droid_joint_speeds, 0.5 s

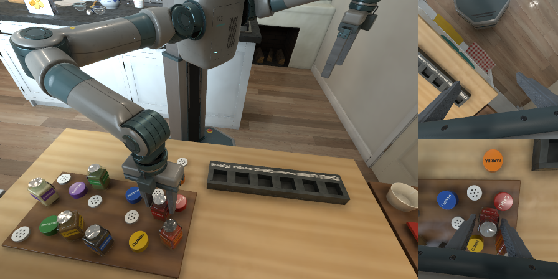R joints 27 93 -36 101 -90 80 -105, 431 -644 69, 0 0 -100, 91 42 0, 57. L joints 112 12 -90 86 -69 96 -105, 587 -17 318, 0 0 -100, 0 100 0, 128. Torso joints 618. Base. Camera 703 -799 593, -45 58 -68, 75 65 5

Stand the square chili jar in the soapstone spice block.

[0.00, 0.01, 0.00, 0.00, 0.01, -0.01, 0.00, 0.83, 0.00, 0.00, 0.00, 0.00, 0.00, 0.00, 0.00, 0.00, 0.000, 0.000, 0.000, 0.000]
